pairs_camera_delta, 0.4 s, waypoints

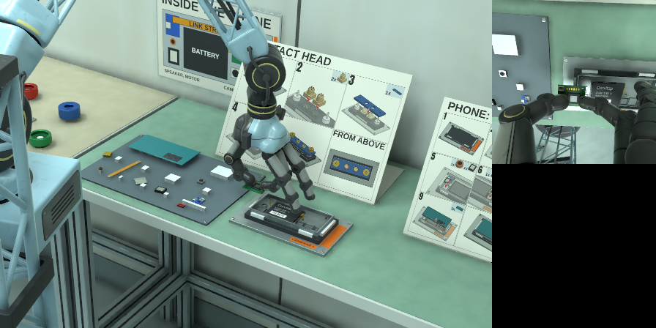R 25 47 1772, -4 86 50, 85 29 -43, 14, tips 0 -20 158, 30 110 167, 0 17 160, -30 110 168. Camera 975, 3 -87 -49

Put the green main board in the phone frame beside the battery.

position x=+85 y=+27 z=-37 rotation rx=-0.2 ry=+0.4 rz=-0.6 grip=-14 thumb thumb_x=+0 thumb_y=+1 thumb_z=-1 index index_x=+0 index_y=+1 index_z=+0 middle middle_x=+0 middle_y=-2 middle_z=-1 ring ring_x=+0 ring_y=+0 ring_z=+0
